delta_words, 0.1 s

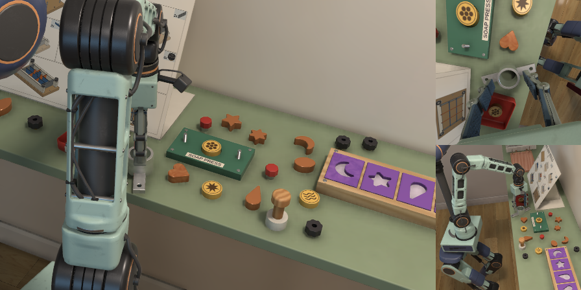R -88 800 984, 0 100 0, 8 0 -100, 70. Camera 1794, 6 62 78, 100 -9 0

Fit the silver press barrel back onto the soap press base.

R down 22 tipaway 0
